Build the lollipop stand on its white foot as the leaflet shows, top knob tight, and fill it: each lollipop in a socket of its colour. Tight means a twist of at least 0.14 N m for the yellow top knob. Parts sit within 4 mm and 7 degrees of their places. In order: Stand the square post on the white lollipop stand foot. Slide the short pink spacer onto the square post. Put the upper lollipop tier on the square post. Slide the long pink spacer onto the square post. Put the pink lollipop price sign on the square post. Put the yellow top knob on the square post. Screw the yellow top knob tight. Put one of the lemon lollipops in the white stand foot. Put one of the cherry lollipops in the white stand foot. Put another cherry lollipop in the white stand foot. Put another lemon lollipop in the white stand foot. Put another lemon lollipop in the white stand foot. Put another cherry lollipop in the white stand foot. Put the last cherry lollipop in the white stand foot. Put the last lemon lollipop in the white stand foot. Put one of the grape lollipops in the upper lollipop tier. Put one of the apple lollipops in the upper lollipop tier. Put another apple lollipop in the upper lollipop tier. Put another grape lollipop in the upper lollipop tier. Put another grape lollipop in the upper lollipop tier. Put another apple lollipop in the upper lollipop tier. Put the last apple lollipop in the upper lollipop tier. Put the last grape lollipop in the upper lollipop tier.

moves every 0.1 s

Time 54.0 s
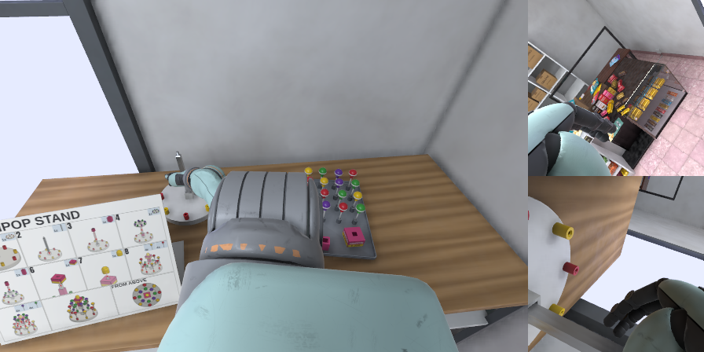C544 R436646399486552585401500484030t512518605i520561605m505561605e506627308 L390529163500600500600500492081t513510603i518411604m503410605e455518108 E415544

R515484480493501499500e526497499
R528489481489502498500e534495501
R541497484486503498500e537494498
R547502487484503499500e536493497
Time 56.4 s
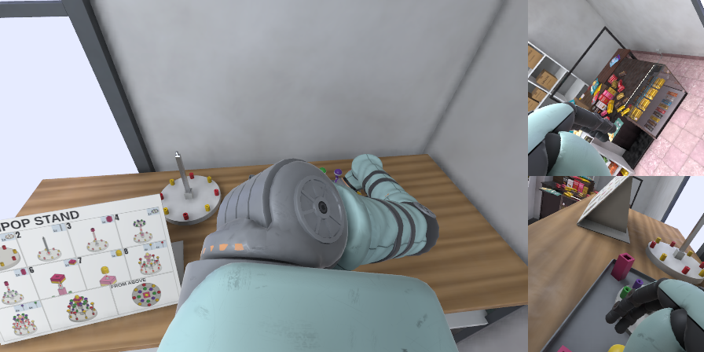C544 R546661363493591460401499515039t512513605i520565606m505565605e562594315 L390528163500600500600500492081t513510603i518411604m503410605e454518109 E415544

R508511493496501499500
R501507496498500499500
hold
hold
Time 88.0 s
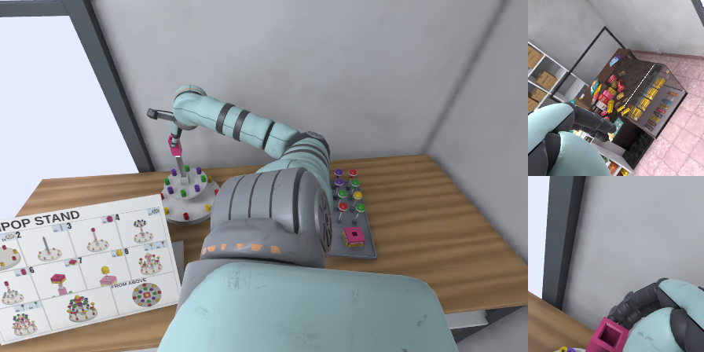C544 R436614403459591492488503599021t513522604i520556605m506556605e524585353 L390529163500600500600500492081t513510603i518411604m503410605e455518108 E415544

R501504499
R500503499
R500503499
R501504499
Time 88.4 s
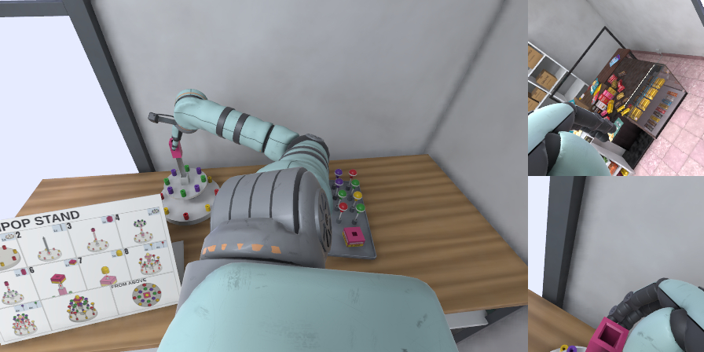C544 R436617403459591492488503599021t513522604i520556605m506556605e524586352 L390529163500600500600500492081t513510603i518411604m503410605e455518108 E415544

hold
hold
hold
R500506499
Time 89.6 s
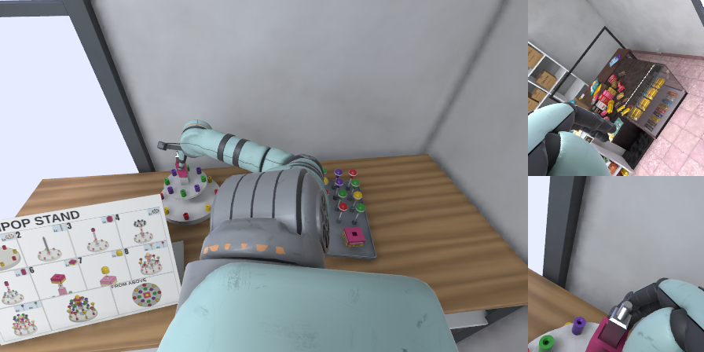C544 R436637403460591493488503599021t513522604i520556605m506556605e522596347 L390529163500600500600500492081t513510603i518411604m503410605e455518108 E415544

Rt500499500i500501500m500501500
R501498499t500499500i500501500
Rt500499500i500502500m500502500
Rt500498500i500503500m500503500
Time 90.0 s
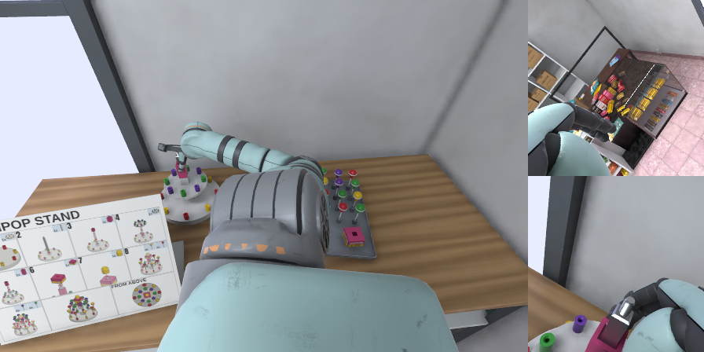C544 R436638403460591493488502599025t513520604i520557605m506558605e522596347 L390529163500600500600500492081t513510603i518411604m503410605e455518108 E415544

Rt500495500i500505500m500506500
Rt500496500
Ri500503500
Ri500502500
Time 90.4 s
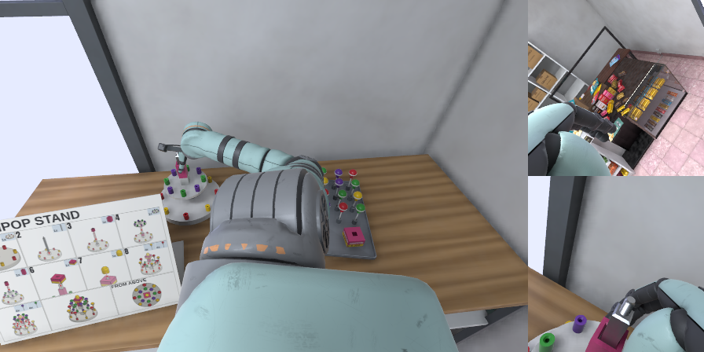C544 R436638403460591493488502599035t513516604i520563605m506563605e522596347 L390529163500600500600500492081t513510603i518411604m503410605e455518108 E415544

Rt500499500
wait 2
R504490500e505493503
R509482500501501500500t500497500i500503500m500503500e510489504
R517481497501503499500t500492500i500508500m500508500
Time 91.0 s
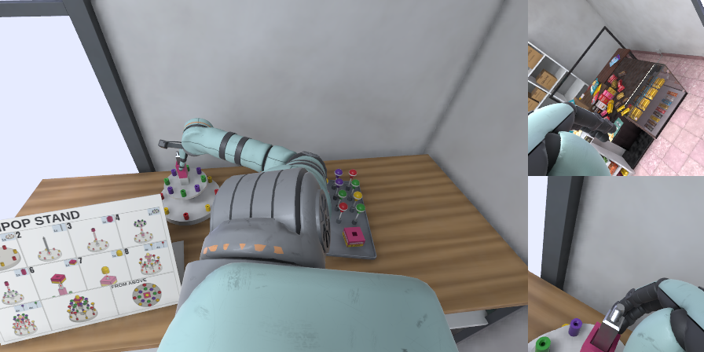C544 R438634404460591494489502599037t513515604i520564605m506564605e524594348 L390529163500600500600500492081t513510603i518411604m503410605e455518108 E415544

R524483492500507498500t500487500i500513500m500513500
R535491486500511497500t500488500i500511500
R544499481500513497500
R548504478500515496500t500497500m499503500
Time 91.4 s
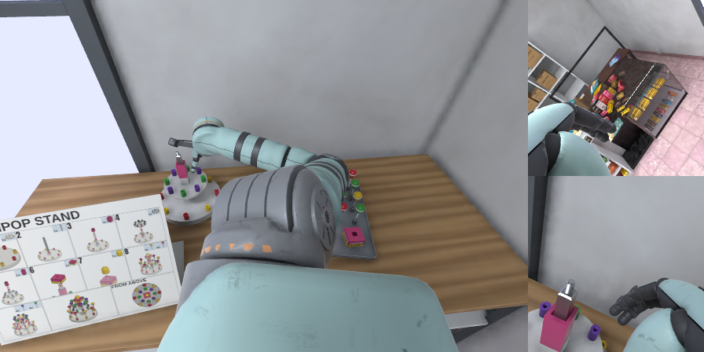C544 R452631399462593500504501600062t512502605i520577605m506576605e535593343 L390529163500600500600500492081t513510603i518411604m503410605e455518108 E415544

R548508478499516495500
R548510478499516495500m500501500
R548512478499517495500e525506473
R547512479498518495500e523505473
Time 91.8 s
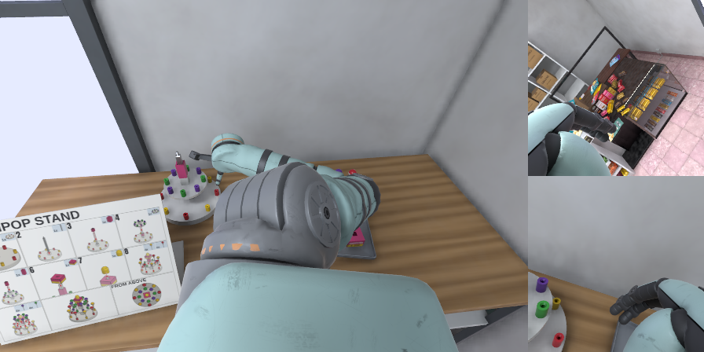C544 R473635390470595508528501596064t512501605i520577605m505578605e548596332 L390529163500600500600500492081t513510603i518411604m503410605e455518108 E415544

R547512479498518495500e520506472
R546512479498518495500e518507470
R546513479497518495500e516506470
R546512479497518495500e514505470
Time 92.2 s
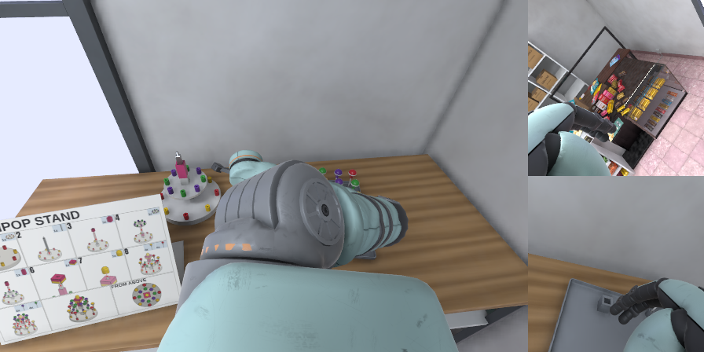C544 R494641381478597512553501585064t512501605i520577605m506578605e556599319 L390529163500600500600500492081t513510603i518411604m503410605e455518109 E415544

R546512480497518496500e513504470
R545513481497518496500e508510465
R546513482496518496500e502514461
R547512482496518496500e500513462
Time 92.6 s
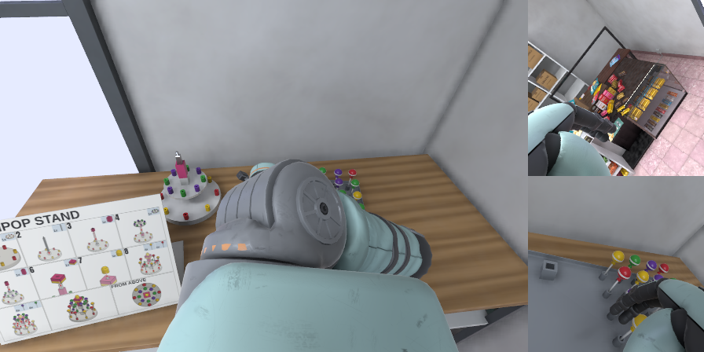C544 R514646373487598512574501568064t512501605i520577605m506578605e560602304 L390529163500600500600500492081t513510603i518411604m503410605e455518109 E415544

R547513483496518496500e501507467
R548514484496518496500e503502473
R549513485496518496500e502501475
R551513487495517497500e501501479
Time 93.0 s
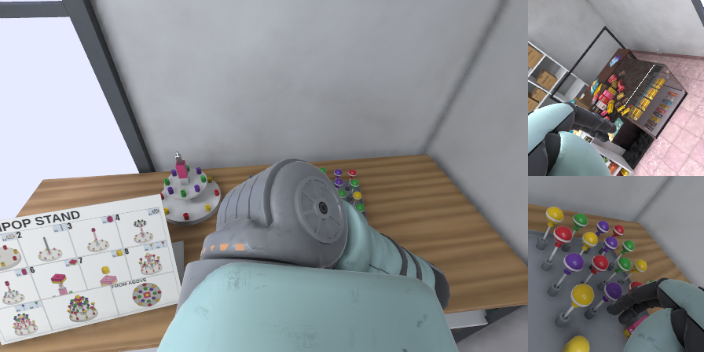C544 R536652366495599509589501546064t512501605i520577605m506578605e561603291 L390529163500600500600500492081t513510603i518411604m503410605e455518109 E415544

R551513490495517498500e503498486
R551513493496517498500e505495493
R550512497496516498500e505494499
R546513499496514498500e504495503
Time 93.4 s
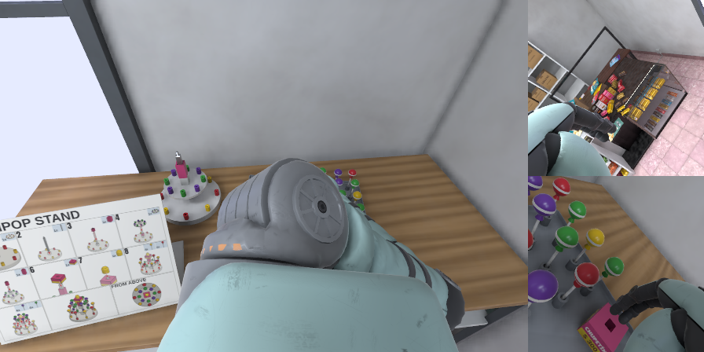C544 R559658363498600503598501522064t512501605i520577605m506578605e563601288 L390529163500600500600500492081t513510603i518411604m503410605e455518109 E415544

R540514500497512498500
R526514500498508499500
R512513500499504499500
R503507500
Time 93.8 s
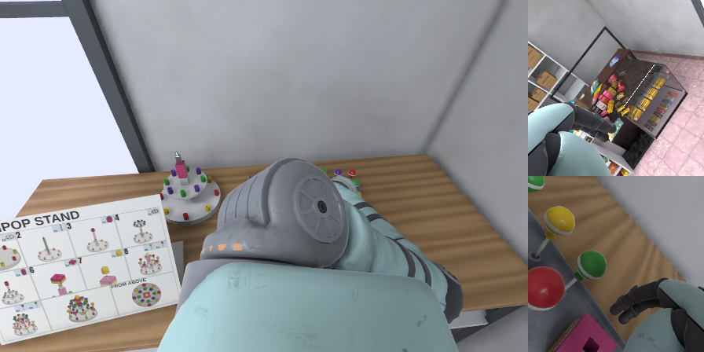C544 R571665362500600500600500509064t512501605i520577605m506578605e563601290 L390529163500600500600500492081t513510603i518411604m503410605e454518109 E415544

hold
R499499500
hold
R499500500
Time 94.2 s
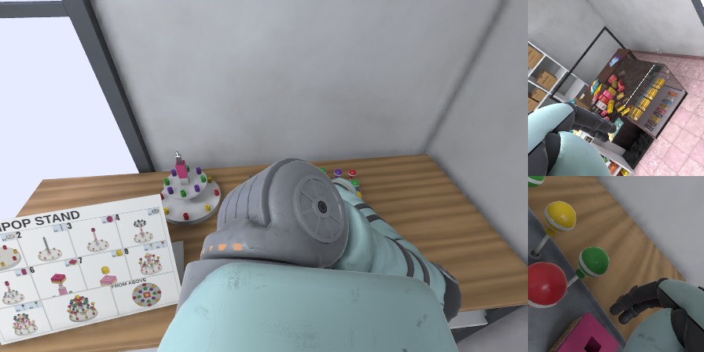C544 R571666362500600500600500509064t512501605i520577605m506578605e563601290 L390529163500600500600500492081t513510603i518411604m503410605e455518109 E415544

R499504500500501500500
R498510501t500502500i500497500m500497500
R498514501500501500500t500504500i500494500m500495500
R499515500t500504500
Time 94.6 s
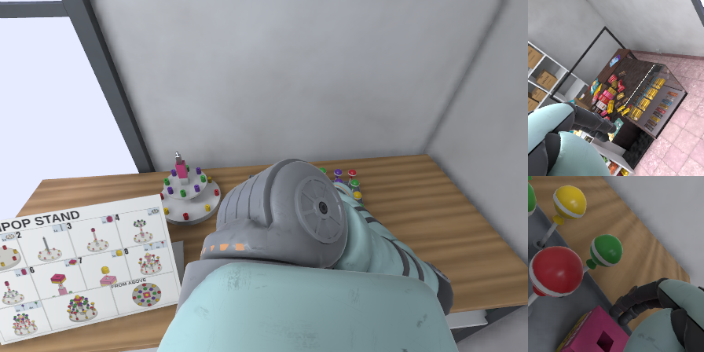C544 R571671362500600500600500507058t513503605i520573605m506574605e562603291 L390529163500600500600500492081t513510603i518411604m503410605e455518109 E415544

R499511500t500504500i500494500m500495500
R499505500t500504500i500495500m500495500
R499502500t500504500i500495500m500495500
Rt500504500i500501500m500495500
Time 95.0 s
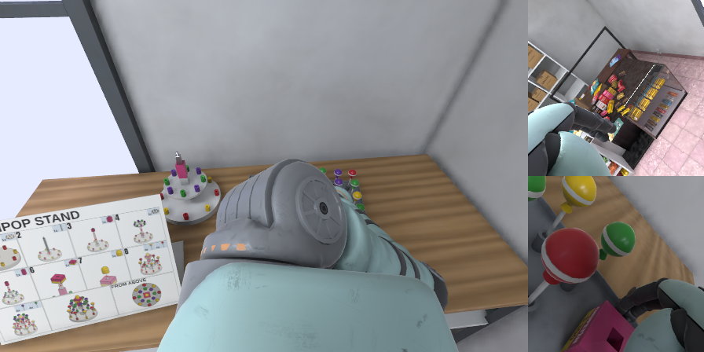C544 R571674362500600500600500507048t513508605i520568605m506569605e560604292 L390529163500600500600500492081t513510603i518411604m503410605e455518109 E415544

Rt500504500i500502500m500495500
Rt500502500i500498500m500499500
Rt500507500i499495500m500497499
Rt501512499i499492499m500494498
Rt501514498m500493498
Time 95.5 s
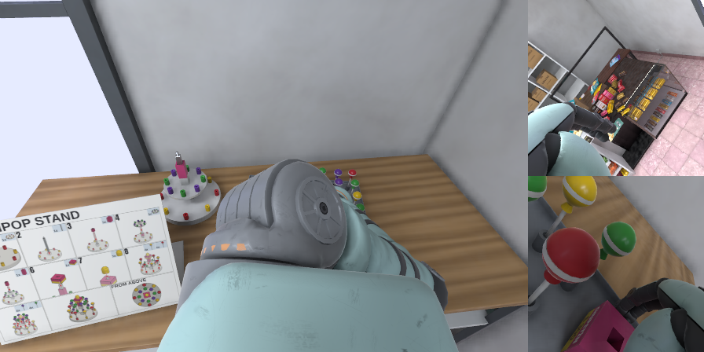C544 R571674362500600500600500508046t513509605i520567605m506567605e561604292 L390529163500600500600500492081t513510603i518411604m503410605e455518109 E415544

Rt501514498i500492499m500493498
hold
R499499501m499493499
hold
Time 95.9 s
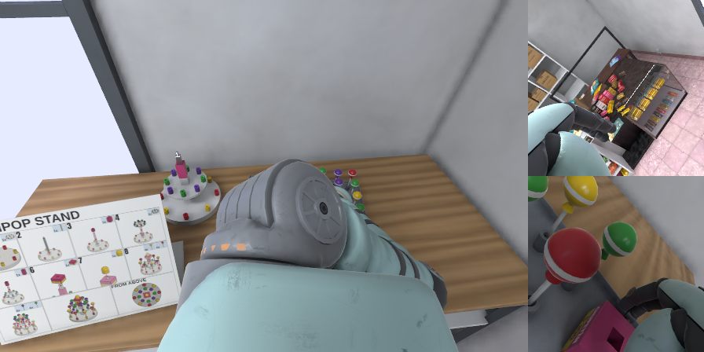C544 R571674363500600500600500507045t513509604i520567605m506567605e560604292 L390529163500600500600500492081t513510603i518411604m503410605e455518109 E415544

hold
hold
R498489500500498500500
R494478500500496500500
R482471500500493500500e507493493
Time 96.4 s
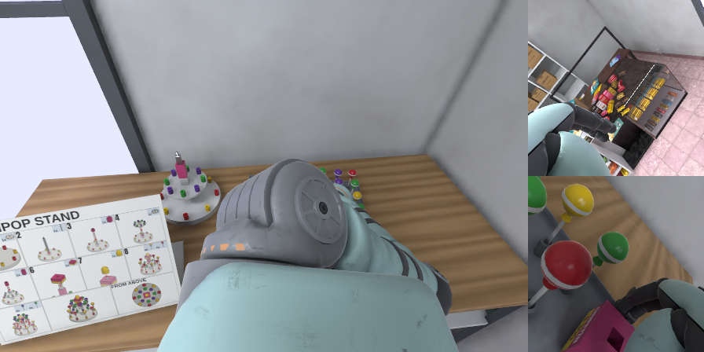C544 R569669363500600500599500511045t513509604i520567605m505567605e562603290 L390529163500600500600500492081t513510603i518411604m503410605e455518108 E415544

R468469501500489500500e505495495
R457473502500487501500e500501498
R451477503500486501500e495505503
R448479506500485500500e492508509
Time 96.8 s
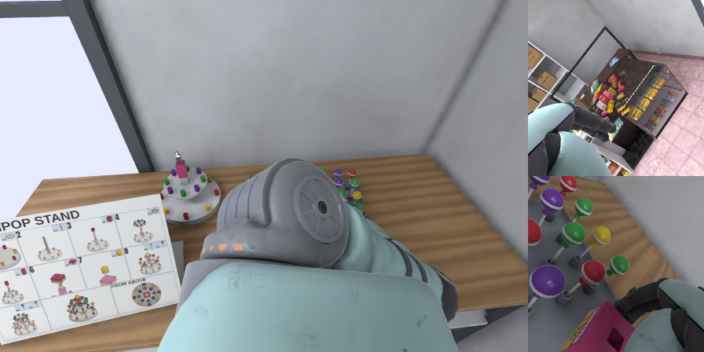C544 R552658363499600501596500529045t513509604i520567605m505567605e562603290 L390529163500600500600500492081t513510603i518411604m503410605e455518109 E415544

R448480509499484500500e490509514
R449480511499484501500e488510518
R450480512499484501500e487510521
R450480513500483500500e485510525
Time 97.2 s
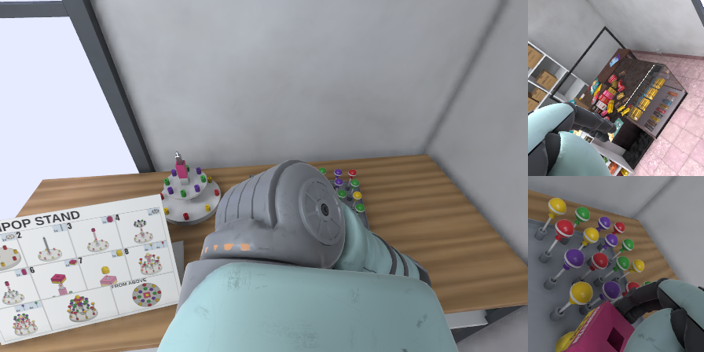C544 R530649368499600500586501551045t513509604i520567605m505567605e557607297 L390529163500600500600500492081t513510603i518411604m503410605e455518109 E415544

R450479515500483500500e483509527
R451479516500483501500e480508529
R451479517499483501500e479506531
R452479517499483501500t500514499m500493499
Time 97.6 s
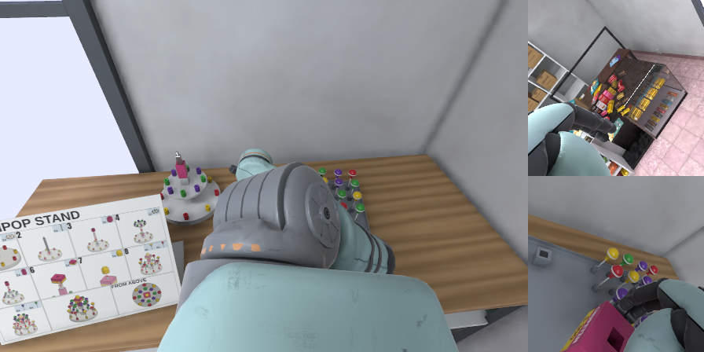C544 R508641374499600499570502572045t513509604i520567605m505567605e548611310 L390529163500600500600500492081t513510603i518411604m503410605e455518109 E415544

R453479518500482501500
R453480519500482500500e477497535
R453480519500483500500e476494536
R453478519500483501500e474492534
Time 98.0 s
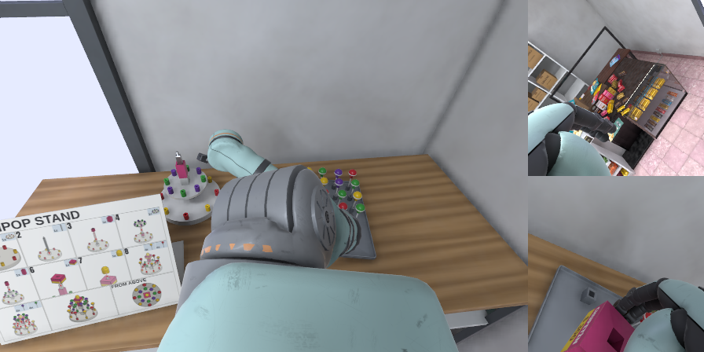C544 R487632383500600498548502588045t512509604i520567605m505567605e537610325 L390529163500600500600500492081t513510603i518411604m503410605e455518108 E415544

R453478519500483501500e474489533
R453479519500483501500e473486532
R453479519500484501500e472484530
R453479519500484501500
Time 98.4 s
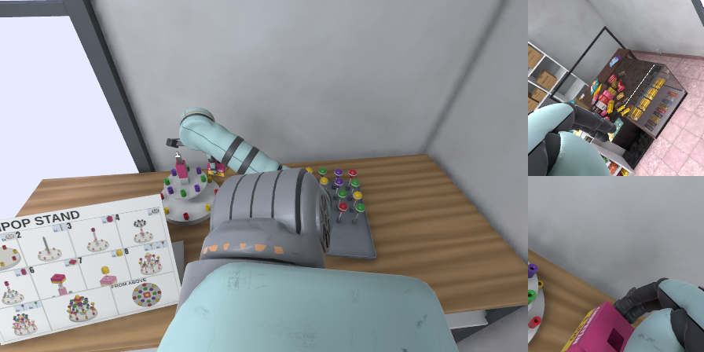C544 R466623391500600497524503597045t512509604i520567605m505567605e524605339 L390529163500600500600500492081t513510603i518411604m503410605e455518108 E415544

R453479519500484501500
R454478519500485501500
R455479519500486501500
R458484517500487501500
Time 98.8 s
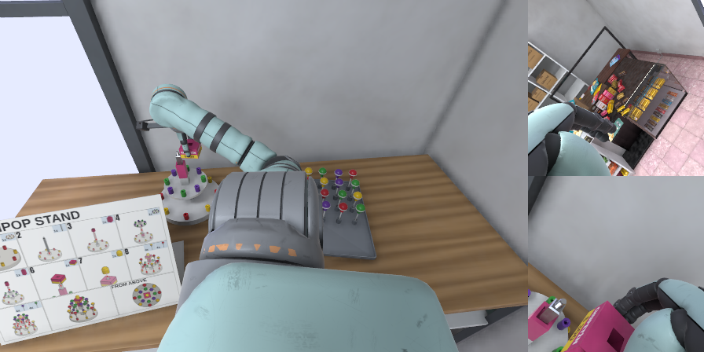C544 R446615399501600496502504600045t512509604i520567605m505567605e509596350 L390529163500600500600500492081t513510603i518411604m503410605e455518108 E415544

R464489514501490501500
R478499508501494502500
R492507503500497502500
R499506500500498501500
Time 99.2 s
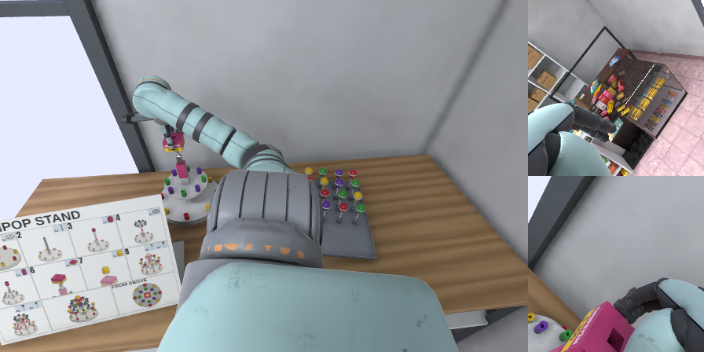C544 R435615404501600496491504600045t512509604i520567605m505567605e502593352 L390529163500600500600500492081t513510603i518411604m503410605e456518108 E415544

hold
R502499499
hold
hold
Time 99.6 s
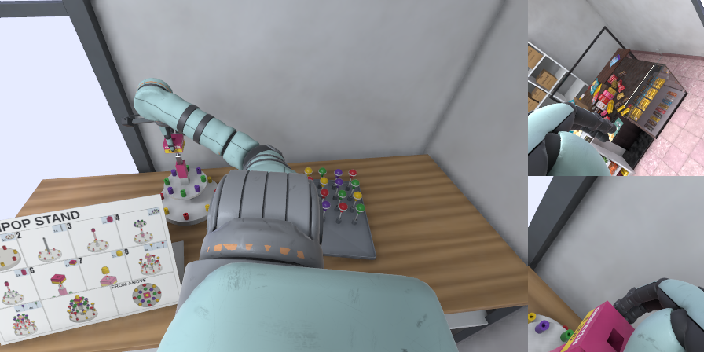C544 R435615404501600496490504599045t512509604i520567605m505567605e502593352 L390529163500600500600500492081t513510603i518411604m503410605e455518108 E415544

hold
hold
R502498498
hold
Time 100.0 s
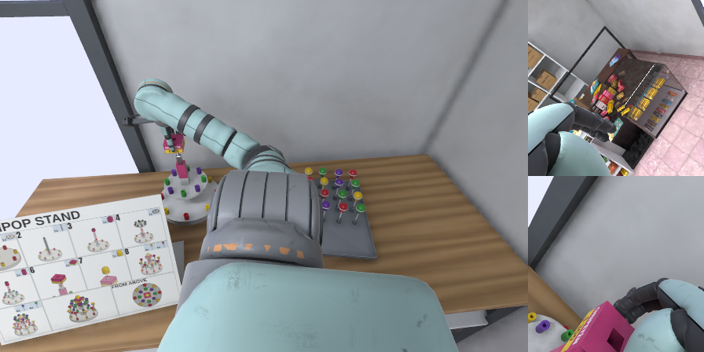C544 R435615404501600496490504599045t512509604i520567605m505567605e502593352 L390529163500600500600500492081t513510603i518411604m503410605e455518108 E415544

hold
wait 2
R501499499
R501501499501501500500
R502503498502501500500
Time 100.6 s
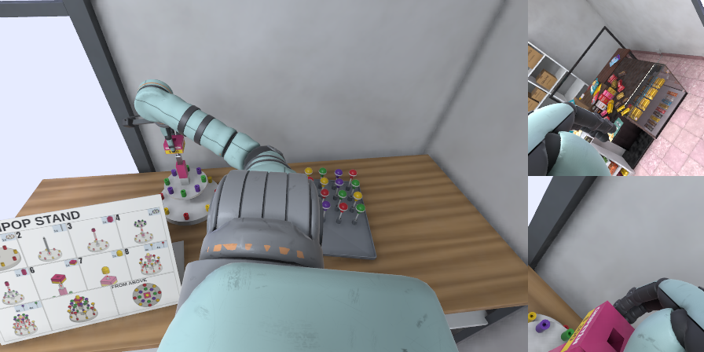C544 R435616404501600497491503600045t512509604i520567605m505567605e502593352 L390529163500600500600500492081t513510603i518411604m503410605e455518108 E415544

R502503498502500500500
R502504499502500500500
R501504499
R501504499
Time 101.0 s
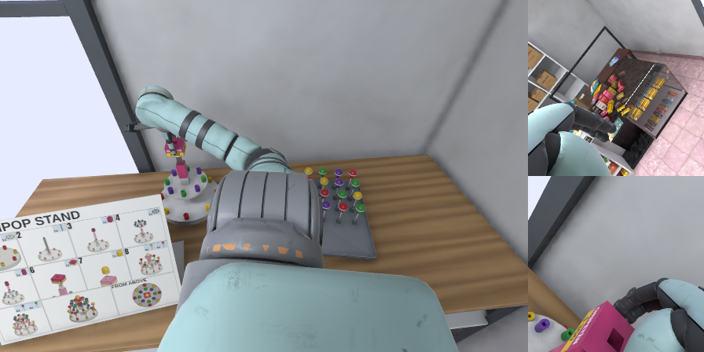C544 R435618403501600500491501600045t512509604i520567605m505567605e503594351 L390529163500600500600500492081t513510603i518411604m503410605e455518108 E415544

R501504499
R501504499
R501503499
R501503500
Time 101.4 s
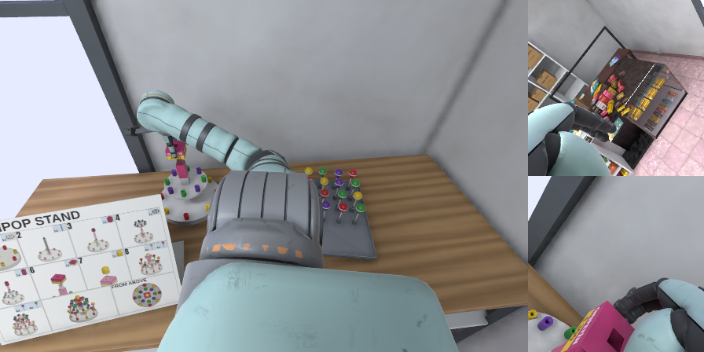C544 R435621403501600499491501600045t512509604i520567605m505567605e504595351 L390529163500600500600500492081t513510603i518411604m503410605e455518108 E415544

R501503500
R501504499
R501503499
R501500499
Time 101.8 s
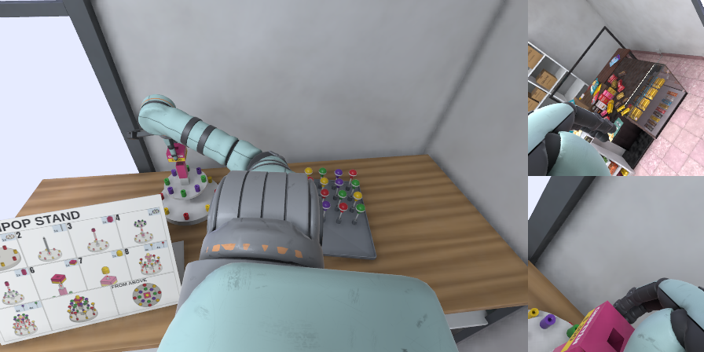C544 R435623404501600499491501600045t512509604i520567605m505567605e504596350 L390529163500600500600500492081t513510603i518411604m503410605e455518108 E415544

hold
hold
R501504499
R502511499499499500500
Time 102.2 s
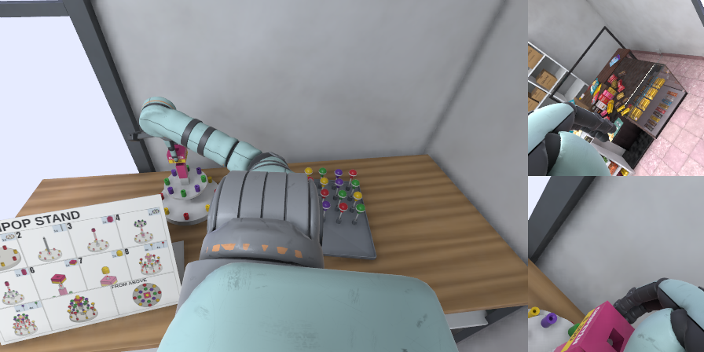C544 R435625404501600499491501600045t512509604i520567605m505567605e504596350 L390529163500600500600500492081t513510603i518411604m503410605e455518108 E415544

R502512498t502515499i499493500
R501510498499499501500t501511499i499495500m500495499
R501505499499499501500t500504500i500498500m500498500
Rt500499500i500500499m500501500
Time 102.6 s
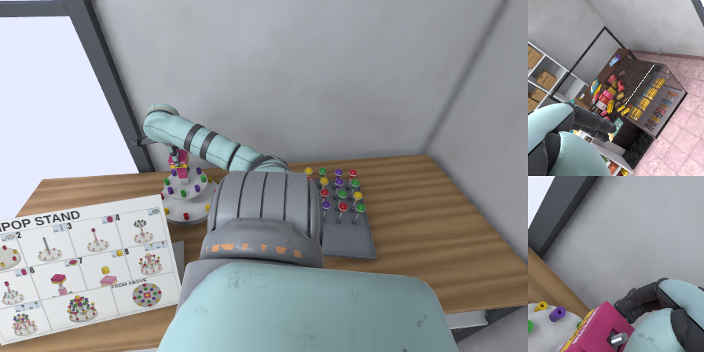C544 R436630403500600497489503599046t513508605i520567605m505567606e505597349 L390529163500600500600500492081t513510603i518411604m503410605e455518108 E415544

R501498499t500499500i500501500m500501500
Rt500498500i500502500m500502500
R501498499t500498500i500503500m500502500
Rt500495500i500506500m500506500
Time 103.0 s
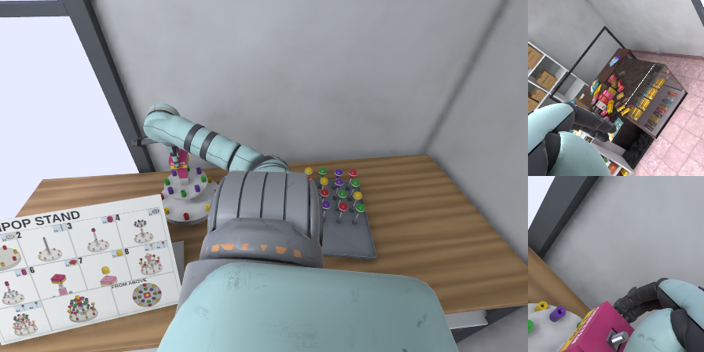C544 R436630403500600497489503599051t513506605i520570605m505570606e505597349 L390529163500600500600500492081t513510603i518411604m503410605e455518108 E415544

Ri500506500m500506500
Rt500497500
Rt500499500
hold
hold
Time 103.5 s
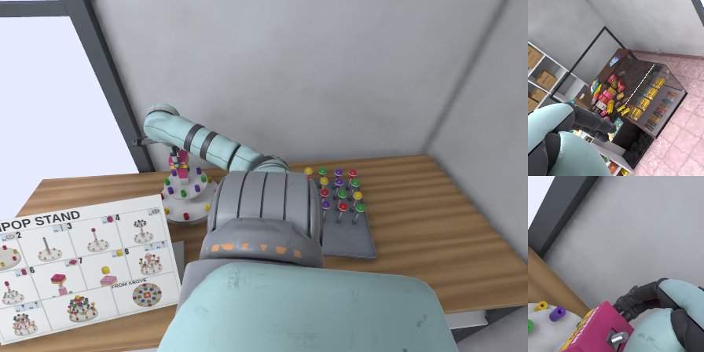C544 R436630403500600497489503599060t512502605i520575605m506575606e505597349 L390529163500600500600500492081t513510603i518411604m503410605e455518108 E415544

Rt500501500e496506496
Re486520485
R500498499e476529476
R500498499e471529473
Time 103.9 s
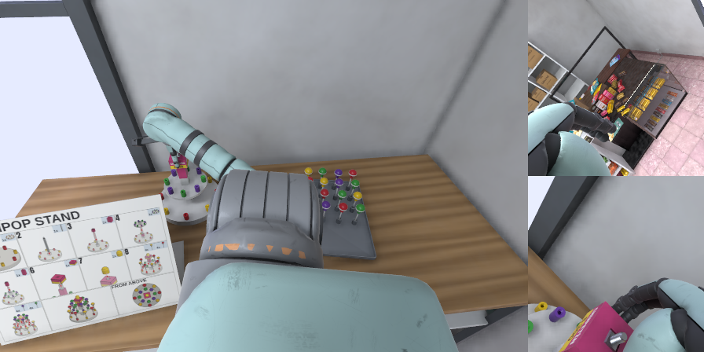C544 R435629403500600497489503599060t512503605i520575605m506575606e499605343 L390529163500600500600500492081t513510603i518411604m503410605e455518108 E415544

Re469524473
Re469519474
R501499499e479510483
Re492504493
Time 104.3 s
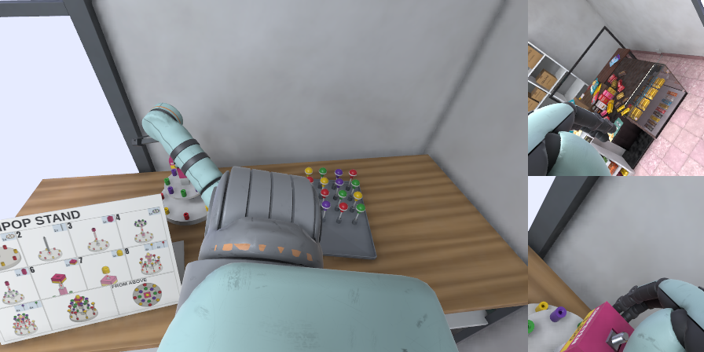C544 R436630403500600497489503599060t512503605i520575605m506575606e488612334 L390529163500600500600500492081t513510603i518411604m503410605e456518109 E415544

hold
hold
hold
R501489500
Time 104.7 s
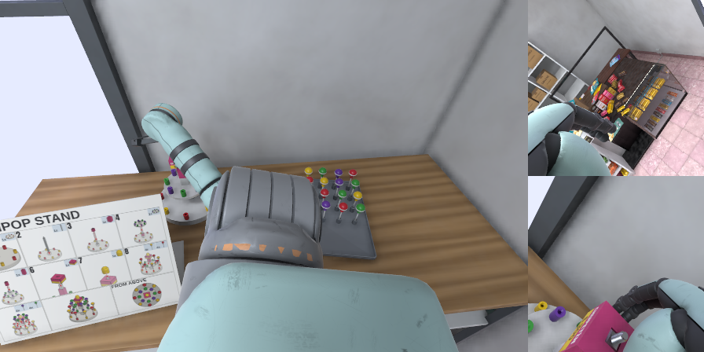C544 R435629403500600497489503599060t512503605i520575605m506575606e487613333 L390529163500600500600500492081t513510603i518411604m503410605e455518108 E415544

R502480499t500502500i500497500m500497500
R507476498500497500500t500504500i500495500m500495500
R514476495500494500500t500504500i500494500
R528484491500492500500t500504500i500495500m500495500
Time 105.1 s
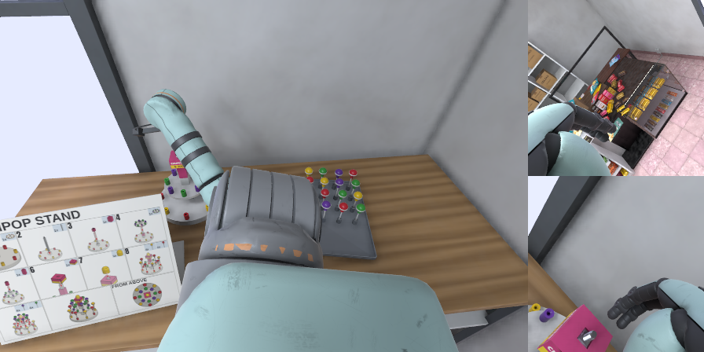C544 R440620402500600498483502599051t513506605i520570605m505571606e487612334 L390529163500600500600500492081t513510603i518411604m503410605e456518108 E415544

R540496487500490500500t500504500
R547507484500488500500t500504500e544514486
R549513484500486500500i500498500m500498499
R548517484500485499500t500501500i500499500m500499500
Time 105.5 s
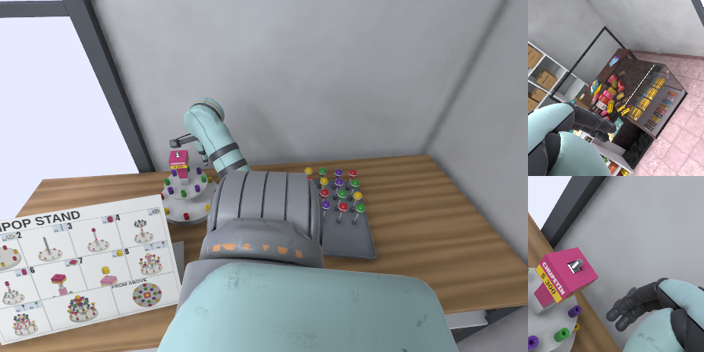C544 R460624396500600499465501594044t513510605i520567605m505567605e504618328 L390529163500600500600500492081t513510603i518411604m503410605e455518108 E415544

R547520484500486499500t500503500i500498500m500498500
R547521484500486500500t500501500i500501500m500501500
R546522484499485500500i500501500m500501500
R546521484499484500500i500501500m500501500
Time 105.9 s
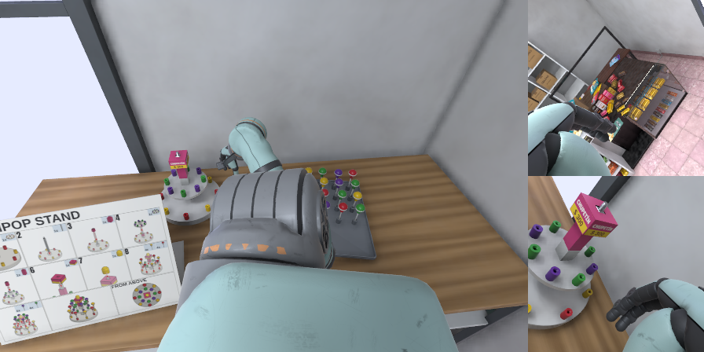C544 R480633389501600499445501583044t513511605i520568605m505568605e526620317 L390529163500600500600500492081t513510603i518411604m503410605e455518108 E415544

R546521485500485500500e537497471
R546521485500485500500e532496471
R546521485500485500500e529493473
R546520485500485500500e526491476
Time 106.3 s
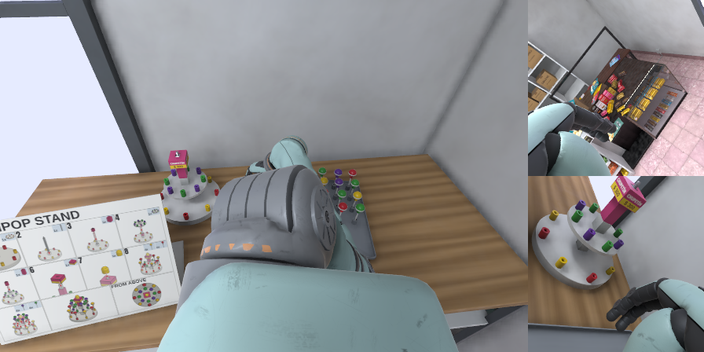C544 R500643382501600500427501568044t513511605i520568605m505568605e541618304 L390529163500600500600500492081t513510603i518411604m503410605e455518109 E415544

R545521485500485500500e522491479
R545521485500485500500e518491482
R545521485500486500500e515491486
R544522485500486500500e513492489
